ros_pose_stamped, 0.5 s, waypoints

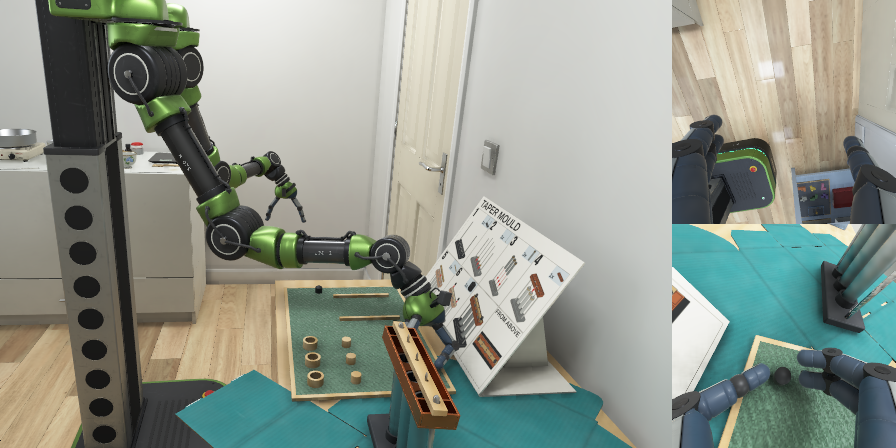R 617 -606 855, -8 -75 -66, -94 -17 30, 26, tips 0 -22 129, 12 21 131, -12 21 131. L 441 594 750, 1 1 -100, 96 -28 1, 126, tips 0 75 145, 12 -74 147, -12 -74 147. Base. Camera 278 -1360 1407, 18 93 -33, 98 -17 5
right_pose: {position: {x: 0.6172, y: -0.6059, z: 0.8546}, orientation: {x: 0.736, y: -0.537, z: 0.207, w: 0.357}}
right_gripper: {position: 0.0261}
right_thumb: {thumb_x: 0.0000, thumb_y: -0.0222, thumb_z: 0.1293}
right_index: {index_x: 0.0115, index_y: 0.0209, index_z: 0.1308}
right_middle: {middle_x: -0.0115, middle_y: 0.0211, middle_z: 0.1306}
left_pose: {position: {x: 0.4412, y: 0.5936, z: 0.7496}, orientation: {x: 0.801, y: 0.599, z: 0.005, w: 0.001}}
left_gripper: {position: 0.1261}
left_thumb: {thumb_x: 0.0000, thumb_y: 0.0752, thumb_z: 0.1454}
left_index: {index_x: 0.0115, index_y: -0.0741, index_z: 0.1465}
left_middle: {middle_x: -0.0115, middle_y: -0.0741, middle_z: 0.1465}
base: {forward: 0.0000, left: 0.0000, turn_left: 0.000}

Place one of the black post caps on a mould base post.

right_pose: {position: {x: 0.6166, y: -0.6104, z: 0.8394}, orientation: {x: 0.737, y: -0.538, z: 0.206, w: 0.352}}
right_thumb: {thumb_x: 0.0000, thumb_y: -0.0224, thumb_z: 0.1294}
right_index: {index_x: 0.0115, index_y: 0.0212, index_z: 0.1309}
right_middle: {middle_x: -0.0115, middle_y: 0.0206, middle_z: 0.1310}
left_pose: {position: {x: 0.4412, y: 0.5936, z: 0.7496}, orientation: {x: 0.801, y: 0.599, z: 0.005, w: 0.000}}
